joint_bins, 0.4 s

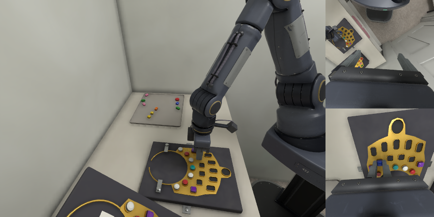R joints 6 25 -18 113 -18 37 41, 390 -346 44, 0 0 -100, 76 65 0, 15. L joints -42 24 5 55 -17 115 42, 376 31 467, 0 0 -100, 0 100 0, 110. Torso joints 505. Base. Camera 722 -117 518, -50 -65 -57, -77 64 -5

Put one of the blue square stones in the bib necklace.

125 121 128 127 128 136 129 0 128 128 128 128 128 128 128 255 128 128 128 128
